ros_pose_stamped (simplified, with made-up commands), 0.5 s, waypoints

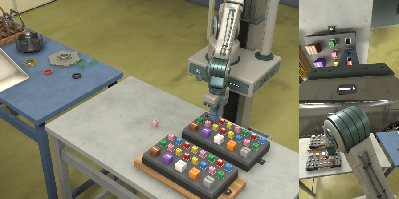R 473 211 60, 0 0 -100, -100 4 0, 12. Camera 1736 888 1107, -64 -51 -57, -62 78 0
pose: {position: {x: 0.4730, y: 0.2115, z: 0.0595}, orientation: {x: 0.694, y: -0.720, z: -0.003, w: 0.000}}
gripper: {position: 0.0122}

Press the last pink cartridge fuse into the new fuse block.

pose: {position: {x: 0.4731, y: 0.2115, z: 0.0604}, orientation: {x: 0.693, y: -0.721, z: -0.003, w: -0.003}}
gripper: {position: 0.0223}
